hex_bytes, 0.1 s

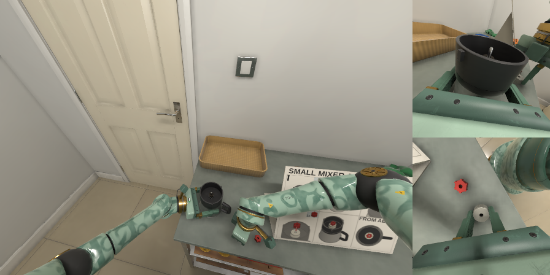R 136 651 189, 0 100 1, -56 1 -83, 32. L 28 619 306, 95 20 22, 23 -1 -97, 94. Base. Head 3 40. Camera 670, 0 64 77, 100 0 0

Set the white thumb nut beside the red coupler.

8088047FE7FD8018209628008008008008008003C6800800800800800
